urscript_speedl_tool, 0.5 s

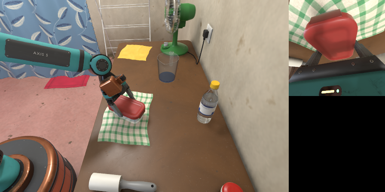R -109 539 490, 40 89 -22, 48 0 88, 97. Camera 601, -4 70 72, 100 5 0

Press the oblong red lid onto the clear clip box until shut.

speedl(in_tool([0.008, -0.001, 0.017, 0.00, 0.00, 0.00]), a=5)
rq_move(53)
